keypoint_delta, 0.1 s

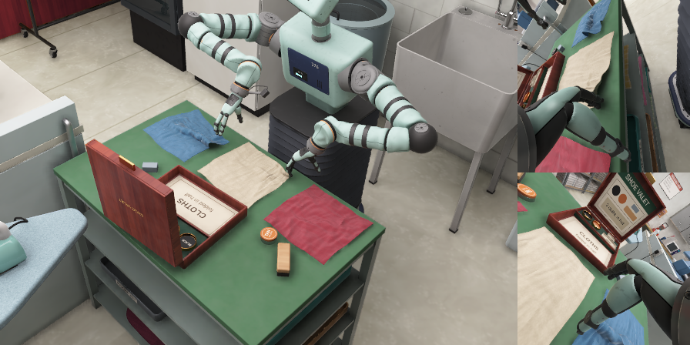R -53 1160 1513, 0 100 0, -71 0 -71, 81, tips 13 -10 103, 18 89 104, 3 90 105. L 202 1274 1424, 20 98 -2, 98 -20 -7, 81, tips 13 11 103, 18 -89 104, 3 -84 106. Base. Camera 2100, 3 67 74, 100 -4 0

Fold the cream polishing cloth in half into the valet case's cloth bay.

R500500500t500500500i500500500 L502477498502498501503500499t500500500i500500500m500497500 B500500500
